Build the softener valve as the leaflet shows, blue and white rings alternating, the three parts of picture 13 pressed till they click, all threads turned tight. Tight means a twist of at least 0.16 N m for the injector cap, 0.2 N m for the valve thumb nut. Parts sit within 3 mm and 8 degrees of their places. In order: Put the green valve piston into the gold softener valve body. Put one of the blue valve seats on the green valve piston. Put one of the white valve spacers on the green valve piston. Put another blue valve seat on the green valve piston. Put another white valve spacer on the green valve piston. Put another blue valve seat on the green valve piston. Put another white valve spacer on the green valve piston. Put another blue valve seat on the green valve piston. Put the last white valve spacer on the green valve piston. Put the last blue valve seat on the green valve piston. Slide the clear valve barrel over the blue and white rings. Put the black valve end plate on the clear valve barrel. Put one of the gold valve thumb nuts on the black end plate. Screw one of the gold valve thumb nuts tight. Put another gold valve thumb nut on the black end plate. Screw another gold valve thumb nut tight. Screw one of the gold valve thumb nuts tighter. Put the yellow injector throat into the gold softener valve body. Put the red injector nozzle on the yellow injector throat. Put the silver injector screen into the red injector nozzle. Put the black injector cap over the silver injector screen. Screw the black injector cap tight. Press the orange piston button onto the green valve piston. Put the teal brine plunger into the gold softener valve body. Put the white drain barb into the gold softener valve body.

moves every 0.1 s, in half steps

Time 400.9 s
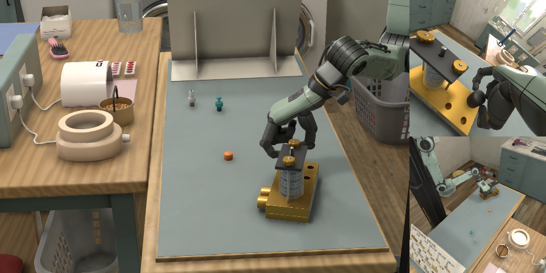C526 R541680597501600498401501512012t504534629i540576630m508553585r486550575e619644666

Rt508507499i495492498
Ri495494498
Rt508505498i494494497
Rt509505498i493495497
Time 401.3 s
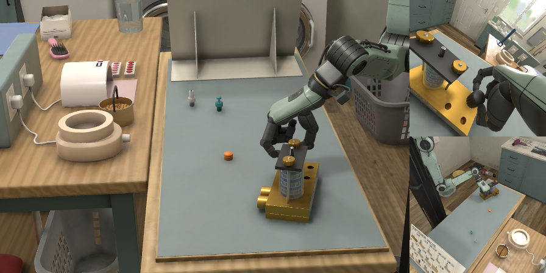C526 R541679597501600498401501512009t508536630i538575631m508553585r486550575e619644666

Rt510504498i492495497
Rt512504497i492494496
Rt511504496i492493496
Rt511505496i494492496
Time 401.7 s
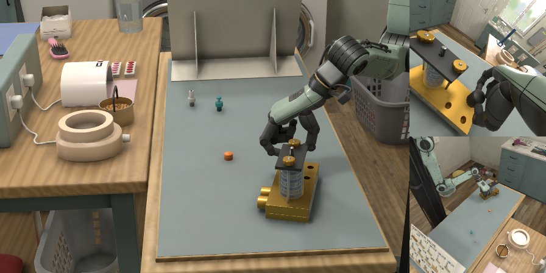C526 R542679597501600498401501512014t516533631i529581631m508553585r486550575e620644666

Rt508506496i495491496
Rt504498499i497499499
Rt502497499i499502500
Rt501496499i500504500
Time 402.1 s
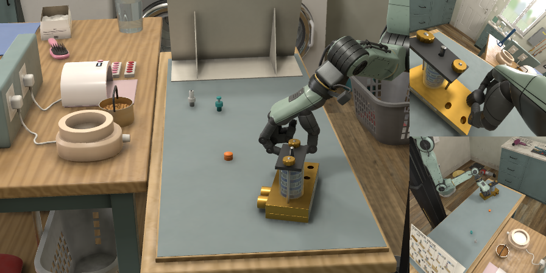C526 R542680597501600498401501512019t522530630i523582631m508553585r486550575e620644666

Rt497498499i503503500
Rt491500500i509500500
Rt485502500i515496500
Rt484505500i514494500
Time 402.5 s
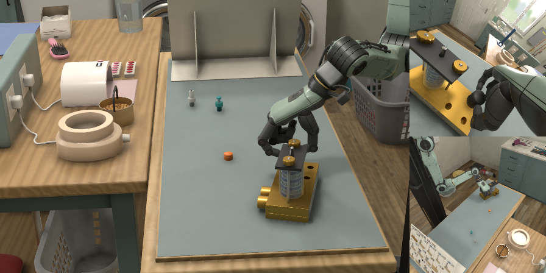C526 R541680597501600498401501512021t513528629i533583631m508553585r486550575e619644666

R500502500t491506500i508494500
Rt499508500i500493499
R500500500t505510498i495491497
Rt507510498i495491497
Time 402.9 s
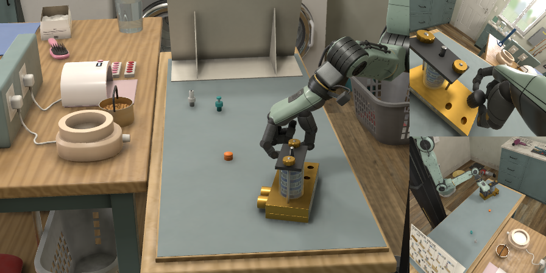C526 R541680597501600498401501512009t506536629i539575630m508553585r486550575e619644666

Rt507506499i496493498
Rt507505498i495494497
Rt509504498i494495497
Rt510504497i493495496
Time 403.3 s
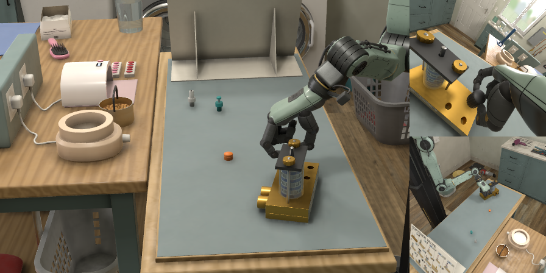C526 R541680597501600498401501512010t508535630i537576631m508553585r486550575e620644666

Rt511504497i492495496
Rt511504497i491494497
Rt511505496i492493496
Rt510505496i495491496
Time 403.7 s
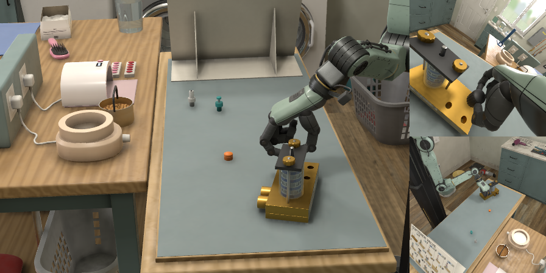C526 R542680597501600498401501512015t517533631i527581631m508553585r486550575e620644667

Ri498491497
Rt503498499i499501500
Rt501496499i499504500
Rt500497499i501504500
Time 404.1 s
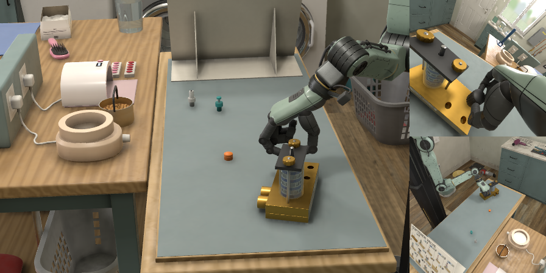C526 R542680597501600498401501512020t522529630i523582631m508553585r486550575e620644667

Rt494499499i506502499
Rt487502500i513498500
Rt483504500i515494500
Rt487506500i510493500
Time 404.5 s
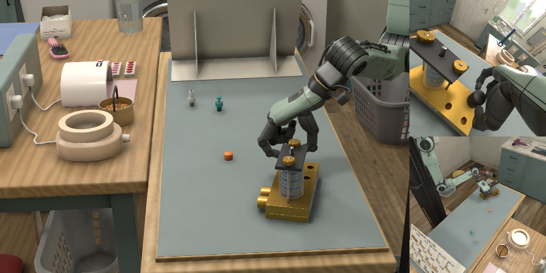C526 R541680597501600498401501512019t510529630i536582631m508553585r486550575e619644666

Rt496507499i503493499
Rt503509499i497492498
Rt507510498i495491497
Rt507506499
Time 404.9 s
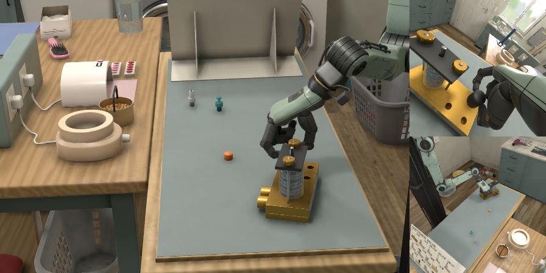C526 R541680597501600498401501512008t506537629i539575630m508553585r486550575e619644666

Rt507505499i495494498
Rt508505498i494494497
Rt509504498i493495497
Rt510504498i492495497
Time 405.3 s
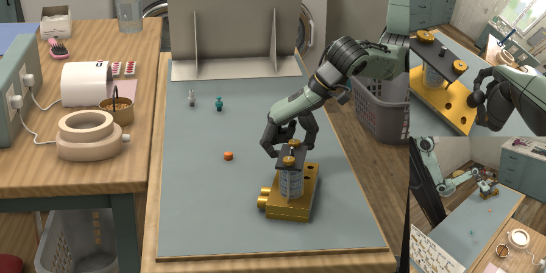C526 R541680597501600498401501512011t509535630i536577631m508553585r486550575e620644666

Rt512504497i492494496
Rt512504496i493493496
Rt510505496i494492496
Rt508506496
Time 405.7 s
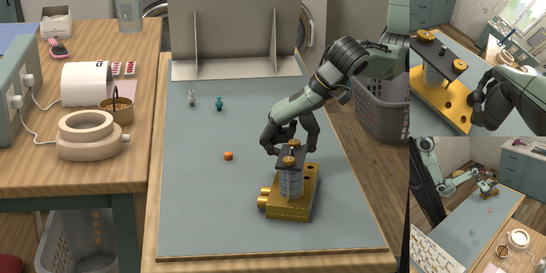C526 R542680597501600498401501512015t520532630i526581631m508553585r486550575e620644667

Rt503498499i497500499
Rt502497499i499503500
Rt501496499i500504500
Rt497498499i504502500
